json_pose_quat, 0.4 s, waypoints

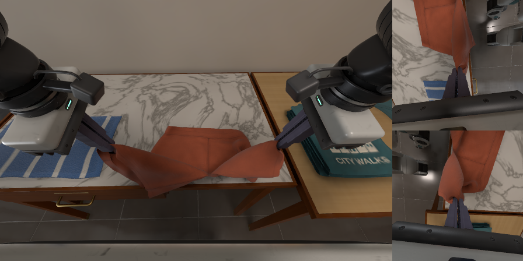R 343 -204 389, 18 0 -98, 98 2 18, 4. L 333 206 389, 18 1 -98, -98 -3 -18, 3. Base. Head 0 52. Camera 146 0 683, 62 0 -79, 0 -100 0
{"right": {"position": [0.343, -0.204, 0.389], "rotation": [0.064, 0.696, 0.712, 0.064], "gripper": 0.004}, "left": {"position": [0.333, 0.206, 0.389], "rotation": [0.066, -0.714, 0.694, -0.062], "gripper": 0.003}, "base": [0.000, 0.000, 0.000], "head": [0.000, 0.906]}

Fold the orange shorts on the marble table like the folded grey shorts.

{"right": {"position": [0.347, -0.204, 0.334], "rotation": [0.053, 0.697, 0.713, 0.056], "gripper": 0.001}, "left": {"position": [0.337, 0.206, 0.334], "rotation": [0.054, -0.716, 0.694, -0.053], "gripper": 0.005}, "head": [0.000, 0.903]}
